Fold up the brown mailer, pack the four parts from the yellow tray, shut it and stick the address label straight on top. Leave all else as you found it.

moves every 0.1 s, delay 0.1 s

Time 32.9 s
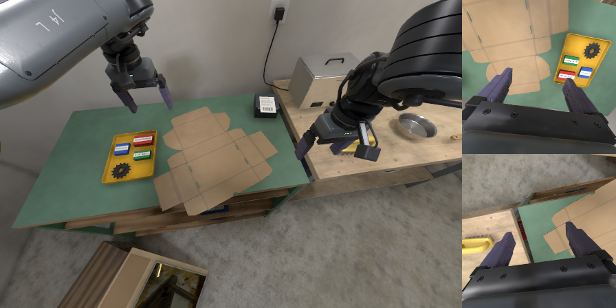C559 R559592305500600500401500485094e613512253 L441582338500600500401500485094e439521263

hold
R500499500 L500499500
R500495500e500495500 L500496500e500495500
R500490500e500490500 L500491500e499490500
R500487500e500486500 L500486500e499486500
R500483500e500483500 L500483500e500483500
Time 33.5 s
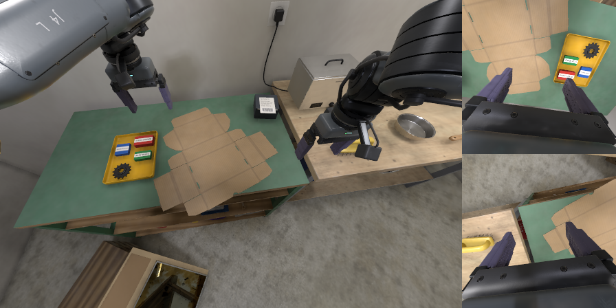C559 R559591305500600500401500485094e613511253 L441582338500600500401500485094e439521263

R500479500e500480500 L500478500e502480500
R500475500e499478499 L500475500e505479500
R500476500e499478499 L500476501e504480500
R500478500e499479500 L500478500e503480500
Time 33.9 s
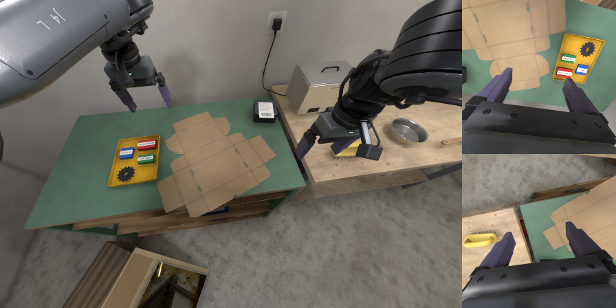C559 R559590304500600500401500485094e613511252 L441581338500600500401500485094e440521262

R500480500e499480500 L500479500e501480500
R500481500e500480500 L500481500e499480500
R500481500e500480500 L500481500e499480500
R500480500e500480500 L500480500e501480500
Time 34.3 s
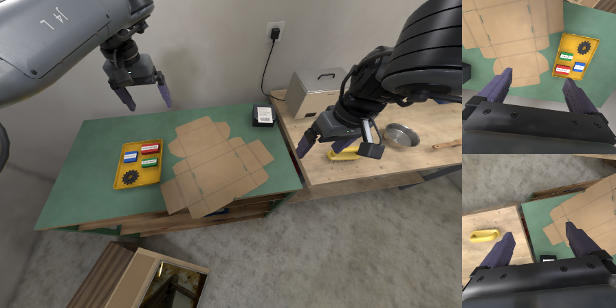C559 R559590305500600500401500485094e613511252 L441580338500600500401500485094e441521263

R500480500e500481500 L500480500e501480500
R500481500e500481501 L500481500e500481500
R500482500e500481501 L500482500e499481501
R500480500e500480500 L500480501e500480500
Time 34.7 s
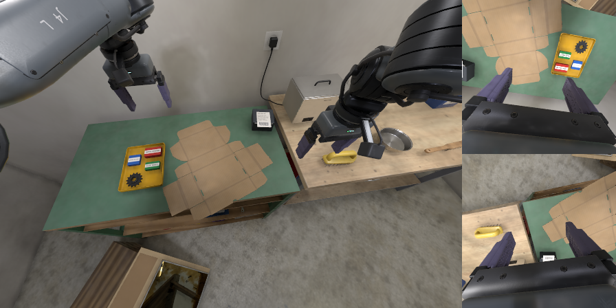C559 R559590305500600500401500485094e613510252 L441580338500600500401500485094e441520263

R500480500e500480500 L500480500e500480500
R500481500e500481500 L500481500e499481500
R500481500e500480500 L500481500e500481500
R500481500e500480500 L500481500e500480500
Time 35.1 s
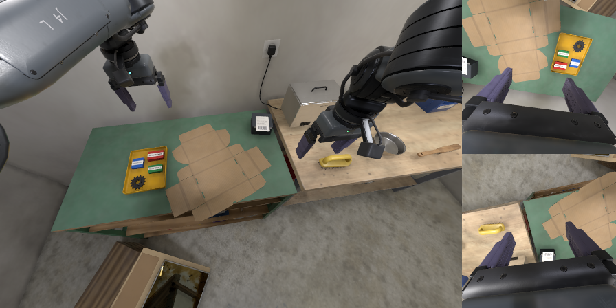C559 R559590305500600500401500485094e613511252 L441580338500600500401500485094e441521263

R500480500e500480500 L500480500e500480500
R500480500e500480500 L500480500e500480500
R500480500e500480501 L500480500e500480500
R500480500e500480500 L500480500e500480500
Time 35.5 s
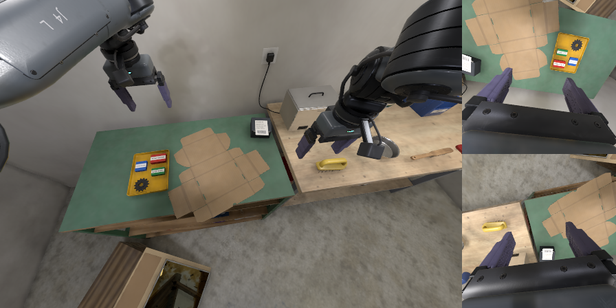C559 R559590305500600500401500485094e613511252 L441580338500600500401500485094e441521263

R500481500e500481500 L500481500e499480500
R500481500e500481500 L500480500e500481500
R500480500e500480500 L500480500e501481500
R500480500e500480500 L500481500e500480500
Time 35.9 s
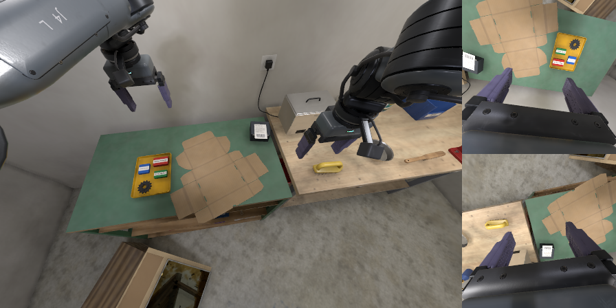C559 R559590305500600500401500485094e613510252 L441580338500600500401500485094e441520263

R500482500e500481501 L500482500e498480500
R500486500e501482502 L500485500e495481500
R500490500e501486502 L500490500e494485501
R500494500e501493501 L500494500e497492500
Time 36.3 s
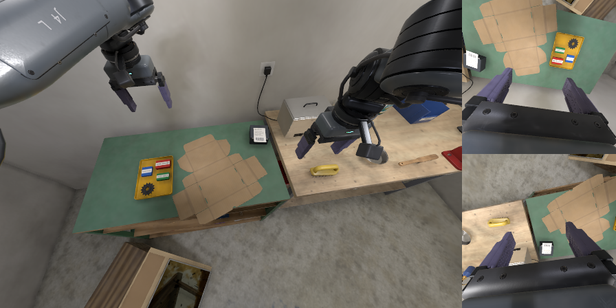C559 R559591305500600500401500485094e613511252 L441581338500600500401500485094e440521263

hold
hold
hold
hold
hold
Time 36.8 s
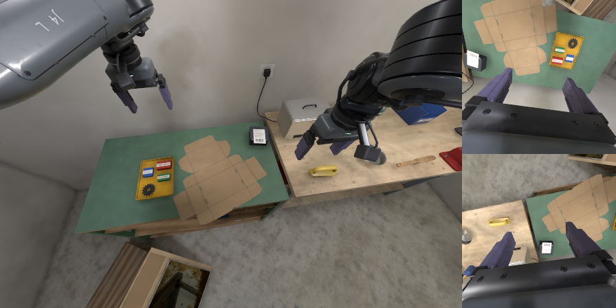C559 R559592305500600500401500485094e613512253 L441582338500600500401500485094e439521263

B501498502
B504489512
B508476527
B513463541
B517453551
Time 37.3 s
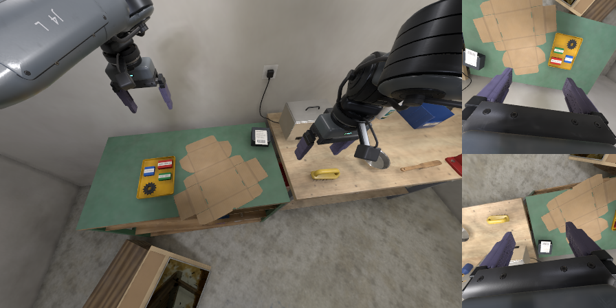C559 R559592305500600500401500485094e613511253 L441582338500600500401500485094e439521263

B520447558
B521445561
B520448559
B518454551
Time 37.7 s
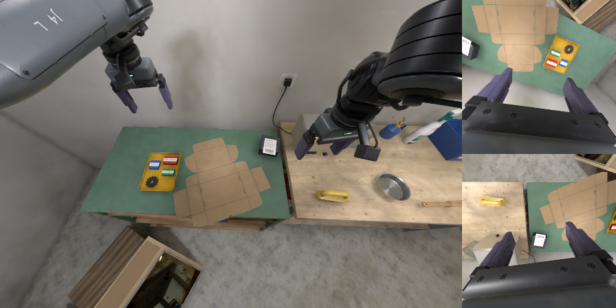C559 R559592305500600500401500485094e614511256 L441582338500600500401500485094e440521262

B514464540
B509476527
B503490512
hold
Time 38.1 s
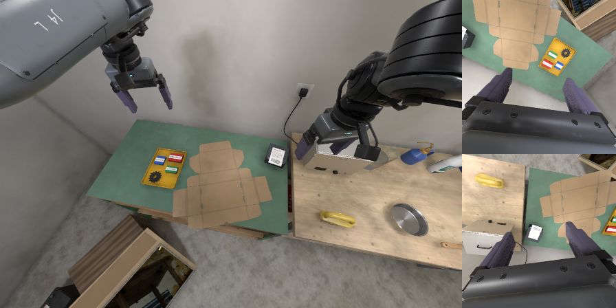C559 R559592305500600500401500485094e613512253 L441582338500600500401500485094e439521262

hold
hold
L500500500
hold
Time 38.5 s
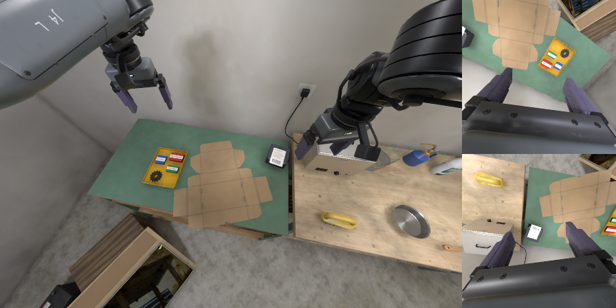C559 R559592305500600500401500485094e613512253 L441582338500600500401500485094e439521263

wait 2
L501503501500501500500
L502509502499503500500
L503515502499505500500
L505521503499508499500
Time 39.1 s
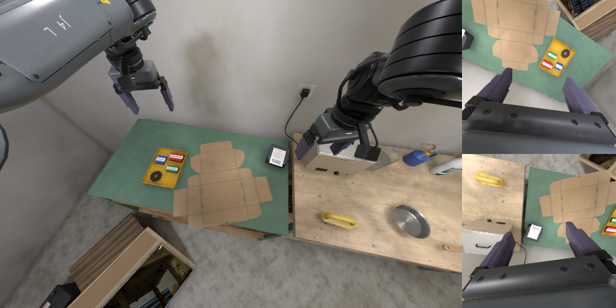C559 R559592305500600500401500485094e613512253 L442585339500600499401500488094e439522263

L507527504498510499500
L510534505498512499500
L513540505498514498500
L515545505499516497500
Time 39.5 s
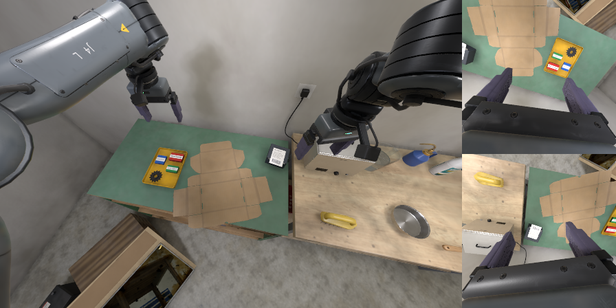C559 R559592305500600500401500485094e613512253 L445598341501600496400501504094e438527266

L519550504499518496500
L523554503500518494500e492531513
L527558502501519493500e491534512
L531559500502520492500e490536510
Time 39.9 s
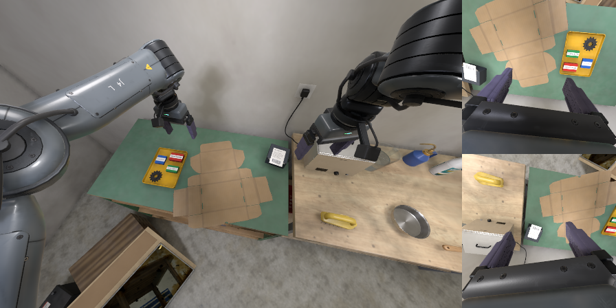C559 R559592305500600500401500485094e613511253 L455621342507600494405509531094e435539271

L536561498503520491500e491538509
L540561496504519489500e490539507
L544559494506518487500e489543505
L547556492508516486500e487545503
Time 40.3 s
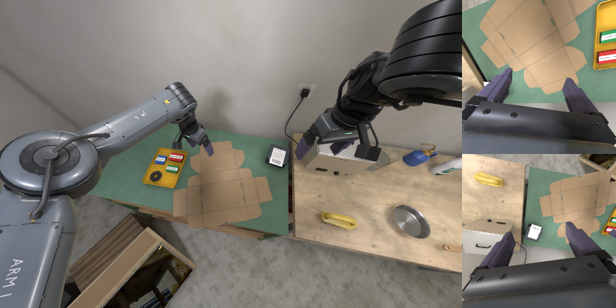C559 R559591305500600500401500485094e613511253 L471648341520598495421519558094e432555275

L550553491509514485500e489548499
L550548490511512485500e489549498
L550542490512509485500e489549493
L547536492513505485500e490550490
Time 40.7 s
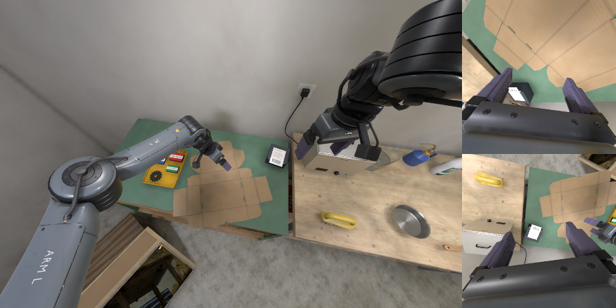C559 R559591305500600500401500485094e613512253 L493670337541591502440525576094e428576276

L543532494513501485500e490551486
L537527496513498486500e490550482
L529523499514495488500e491550479
L521519502513491490500e491548475
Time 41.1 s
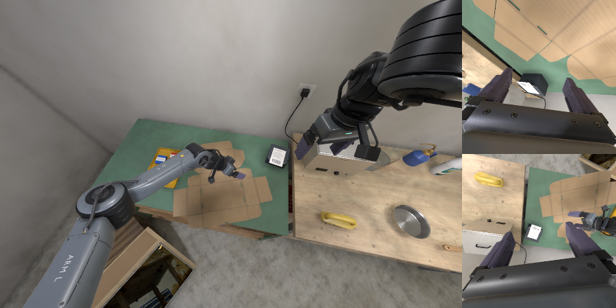C559 R559592305500600500401500485094e613512253 L511684334559579518446521581094e425598270

L513516504512488493500e493546472
L507512506512486495500e496544470
L501507509511484497500e499541468
L496503510510482500500e503538468
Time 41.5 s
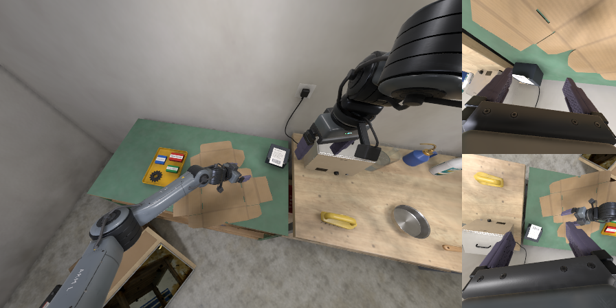C559 R559592305500600500401500485094e613512253 L516690337560568543433513573094e423618258

L491499511508479502500e508536468
L484496509504477504500e512533467
L477496506500477505500e515529468
L471499501497478505500e516525469
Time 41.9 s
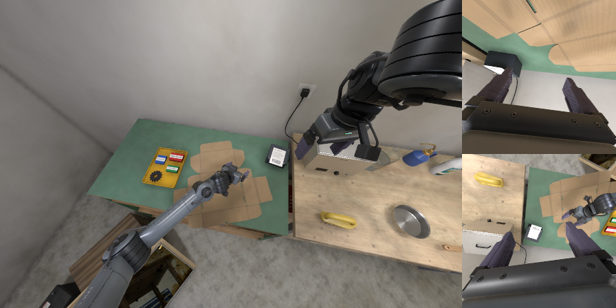C559 R559592305500600500401500485094e613512253 L510690341539566565413504549094e426634244

L467503494493479506500e516522470
L464506487489480506500e516519472
L463509481487481504500e516516473
L464513475485483503500e515514474
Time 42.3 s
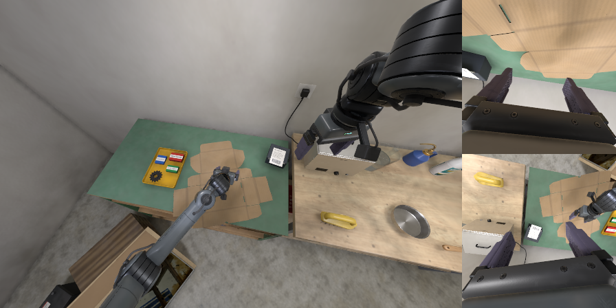C559 R559592305500600500401500485094e613512253 L495692337513576563402500519094e433644231

L468515471484485503500e514511477
L470515469484487502500e512509479
L475514468485489500500e510507481
L478513469486491500500e509506483
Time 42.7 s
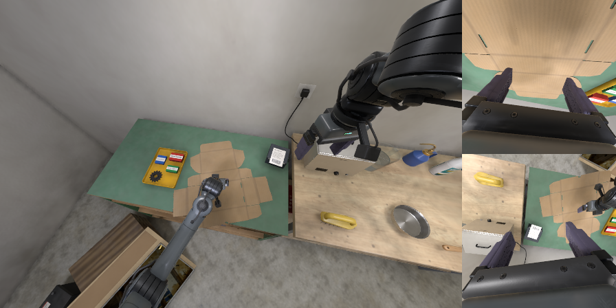C559 R559592305500600500401500485094e613512253 L480699323499590544400500498094e439649220

L482511471487493499500
L487509475489494499500
L489507479491495499500
L493504485493496499500
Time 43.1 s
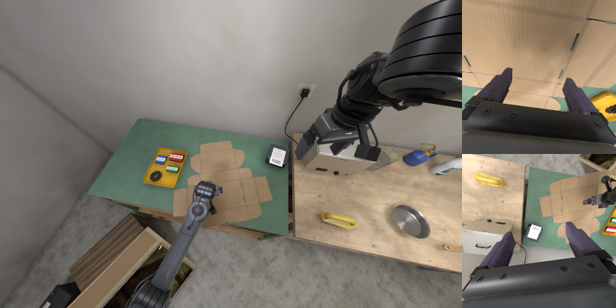C559 R559592305500600500401500485094e613512253 L473703311497596527401500487094e442651213

L496503490495498499500
L498502495497499500500
hold
hold
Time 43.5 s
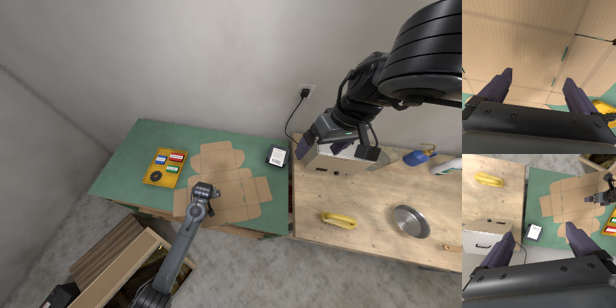C559 R559592305500600500401500485094e613512253 L471705307497598520401500484094e443652210

hold
R500501501
R502502502501499501500
R504504504502497502500
R505507506502496503500
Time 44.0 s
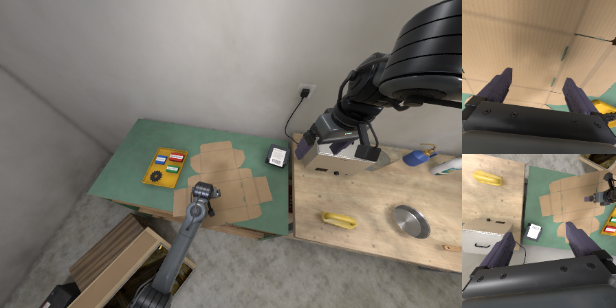C559 R560593306499600501402499482094e615513252 L471705307497598520401500484094e443652211

R507510509503495505500
R508512511504493506500
R510514512506492506500
R511517513507491507500
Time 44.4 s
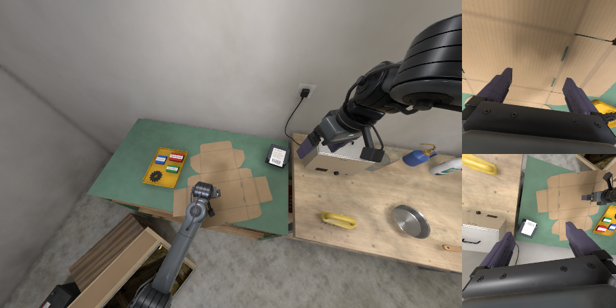C559 R563597309491599506404493474094e620517252 L471705307497598520401500484094e443652211

R511519514508491508500
R511522515510491508500
R510524515511491508500
R510525515512491508500
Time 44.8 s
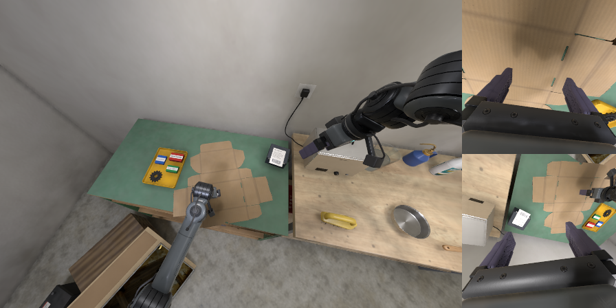C559 R568606316478596517410486459094e630528248 L471705307497598520401500484094e443652211

R510527515514491508500
R509528514515493507500
R508529512515495507500
R507529511515496506500
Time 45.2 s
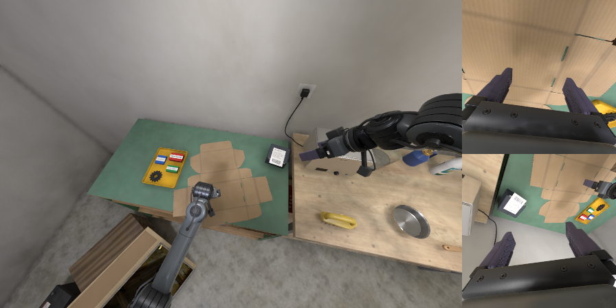C559 R572618322464588532417486446094e641545242 L471705307497598520401500484094e443652211

R506529510516498505500
R505529508515501505500
R504529506514503504500
R504529505514504502500e503553474
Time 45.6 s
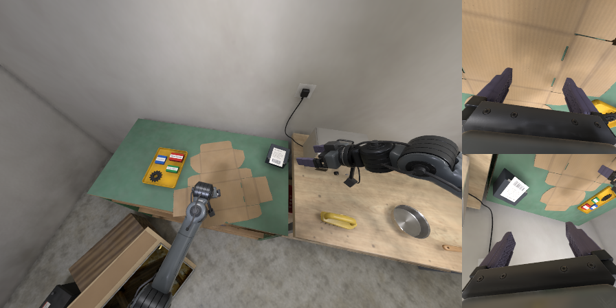C559 R574631326457575550419493442094e648567233 L471705307497598520401500484094e443652211

R504528503512505501500e498555474
R502528500510506501500e494552474
R501528498509507500500e490548474
R500528496507508499500e487546475 L500500500
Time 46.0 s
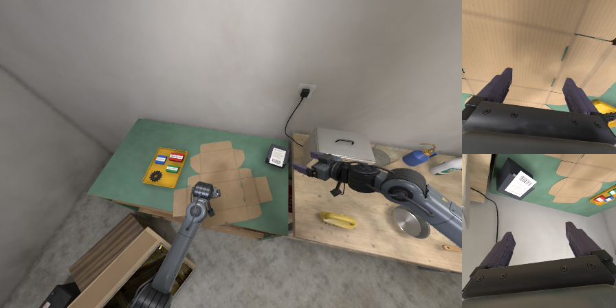C559 R576644327461564566415501448094e648590222 L471705307497598520401500484094e443652211

R498526494505509499500e485542476
R497524493503509499500e484538477
R497524491502508499500e481535478
R497522491501508499500e480532480
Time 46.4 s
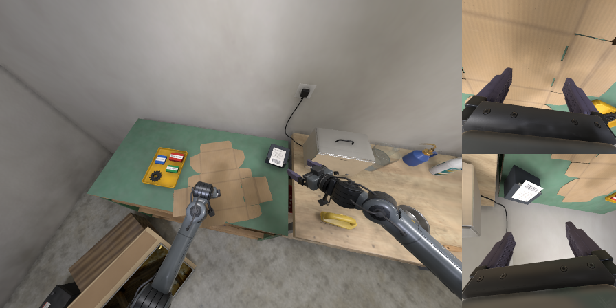C559 R575655325471560575409506460094e641608212 L471704307497598520401500484094e443652211

R497520491499507499500e480528483
R496518491498507500500e481524485
R496516492498506500500e483520487
R496514492498505500500e485517489
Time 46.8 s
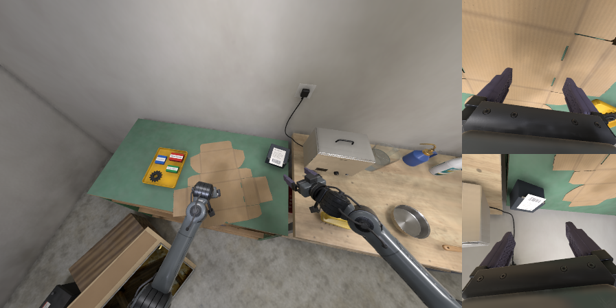C559 R573663321479561576405506470094e633621203 L471704307497598520401500484094e443652211

R496511494498504500500e487513491
R496508495498504500500e489510493
R498506496e493507495
R499503498e497504497
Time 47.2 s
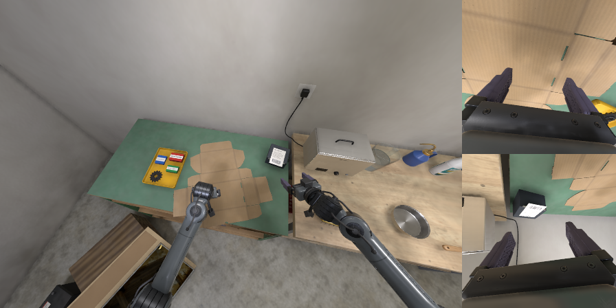C559 R572668318484563576403505476094e627627199 L471705307497598520401500484094e443652211

Re499501499
hold
hold
hold
R500501500500501500500
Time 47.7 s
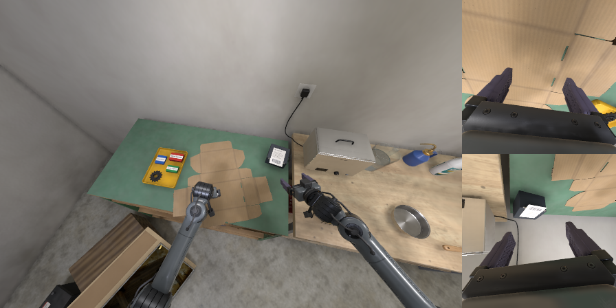C559 R571668318484563576403505476094e626628199 L471704307497598520401500484094e443652211

R502504500499502500500
R505509500497504498500e491508498
R507516499496506496500e482516496
R506523496494508496500e475521494
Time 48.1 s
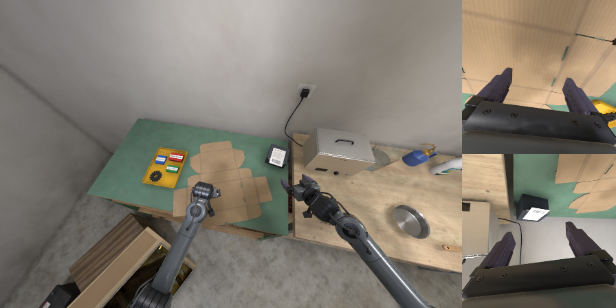C559 R573672318491566574402507481094e622632198 L471705307497598520401500484094e443652211

R504530493490509495500e468524495
R499534489487509495500e462525496
R491537484485508496500e457525497
R482538478482505498500e453524498
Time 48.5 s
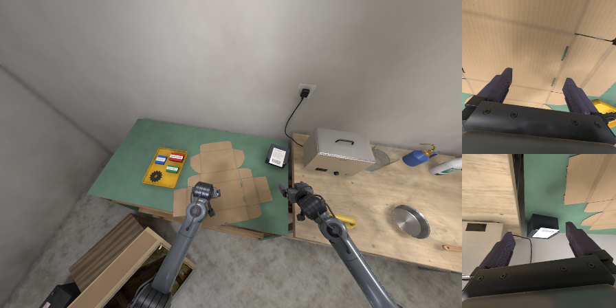C559 R574685314503577564401511491094e610640196 L471705307497598520401500484094e443652211

R472536475480503499500e451522501
R464531474480501501500e452518503
R459525474480498503500e454514504
R461519476482496503500e459509505
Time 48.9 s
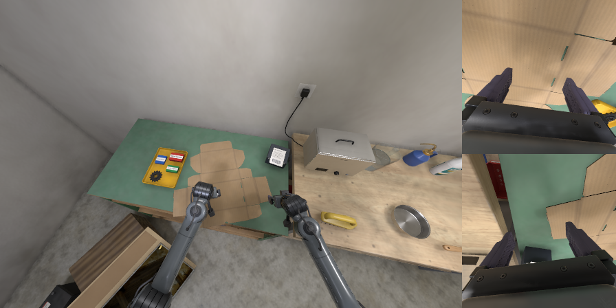C559 R560700303504592538401508491094e589649196 L471704307497598520401500484094e443652211

R464512480485496504500
R469507484489497504500
R481504490493498502500
R492501496497499501500
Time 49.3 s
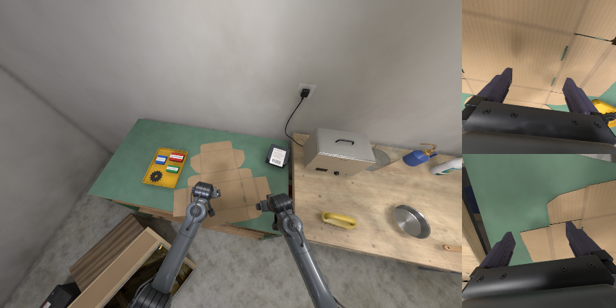C559 R546705295498598519401501485094e573652197 L471705307497598520401500484094e443652211

R498500499
hold
hold
R500501500500500500460 L501503501
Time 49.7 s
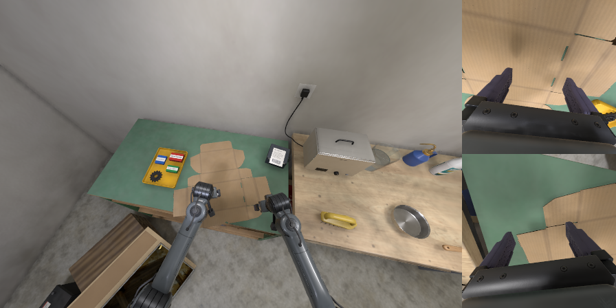C559 R545705294497598517401500484094e572653198 L471705307497598520401500484094e443652211

R500504500500500500460 L507521506
R501506501500500500460 L512537511500499500500
R501507501 L510530508
R500508501500500500460 L504515502
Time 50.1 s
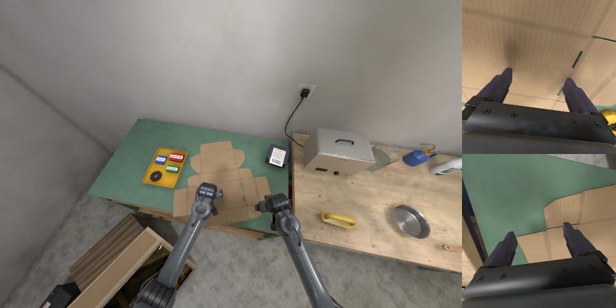C559 R545707294497599517401500484079e572653198 L474715310496598520401500483094e446651214

R499509500500499500460 L499508498501500500500e504501497
R500508501500499500460 L500506496
R501508501500500500460 L500506496
R501508500500500500472
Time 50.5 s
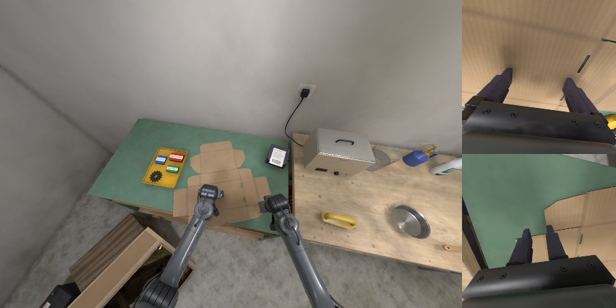C559 R545711295497598517401500483021e572653198 L475717310496598521401500483094e448651214

R501508499
R501508499
R501509499
R500509499
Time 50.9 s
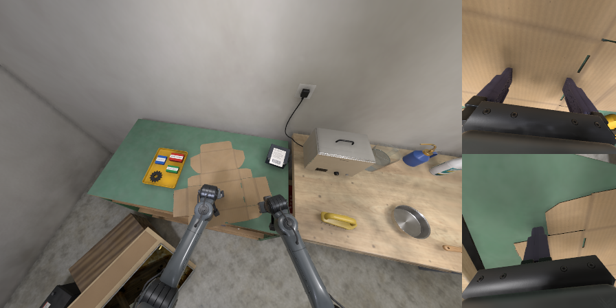C559 R545714295497598517401500483000e571653199 L475717310496598521401500483094e448651214

R500508499
R499508499
R495505498
R491502497
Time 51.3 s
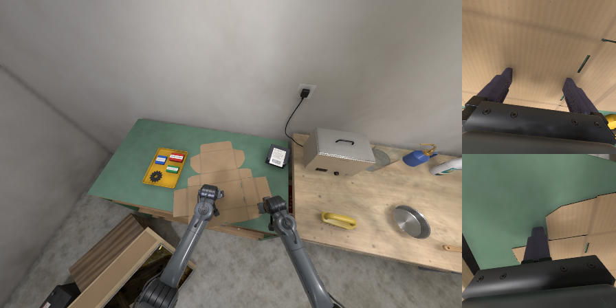C559 R544718295497598517401500484000e572653199 L475717310496598521401500483094e447651214

R491501497
R494499498
R496495498
R496490499
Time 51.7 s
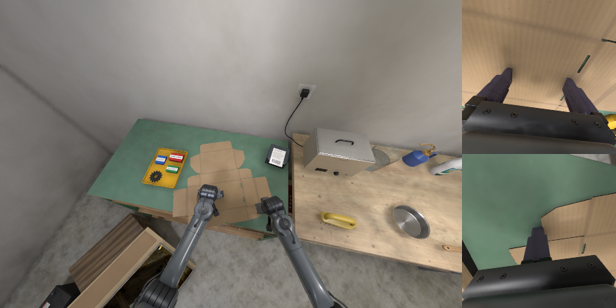C559 R542717295498599517401501484000e573653200 L475717310496598521401500484094e447651214

R493484499
R490478498
R483474497
R476473496
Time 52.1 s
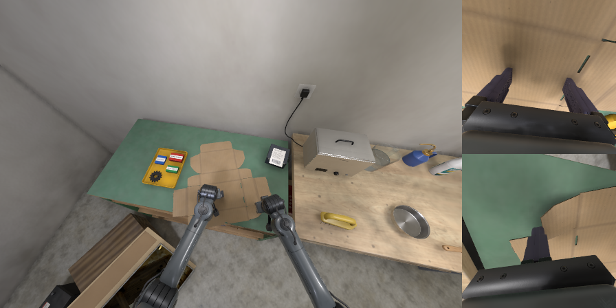C559 R540708294498599517401501484000e574653200 L475717310496598521401500484094e447651214

R467476495501500502500
R461483494502500502500
R458494492
R460502492
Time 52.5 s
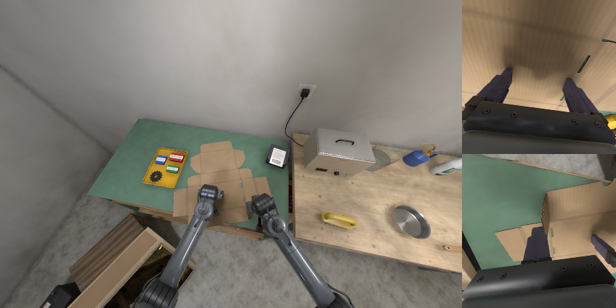C559 R526700292497598519401500484000e577653205 L475717310496598521401500484094e448651214

R464515493
R471526494
R482530496
R491529497
